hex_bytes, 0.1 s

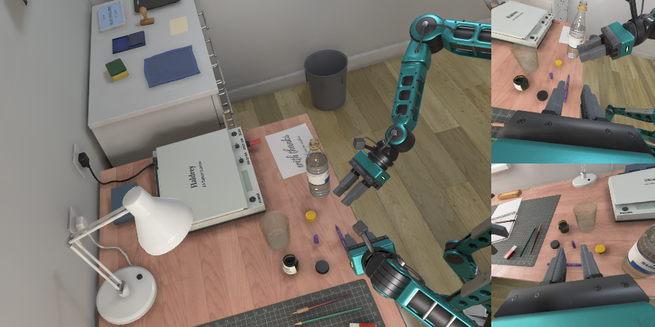R 66 1040 823, -76 52 -38, -42 5 91, 30. L 81 1007 666, -18 53 83, 97 -2 23, 32. Camera 1919, -14 72 68, 98 19 0

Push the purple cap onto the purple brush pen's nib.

7CF7BE8E378C7D081CAFA7EE7EB8627FD7DB813A80
